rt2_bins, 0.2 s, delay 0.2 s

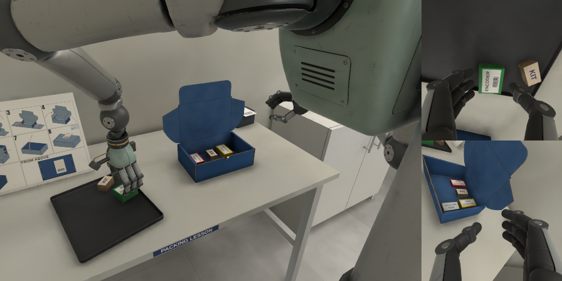R 504 -226 205, 73 50 -47, 67 -40 62, 37, tips 0 -28 145, 23 26 147, 0 26 147, -23 27 146. L 517 358 57, 6 2 -100, 92 38 7, 62, tips 0 40 145, 23 -39 147, 0 -40 147, -23 -39 147. Base. Camera -190 439 577, 76 -43 -48, -48 -88 2

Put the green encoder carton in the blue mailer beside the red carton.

0 128 128 128 128 128 128 181 128 128 128 128 128 128 128 128 128 128 128 128 127 128 126 128 128 128 134 128 131 128 128 127 128 128 127 128 128 127 128 128 128 128
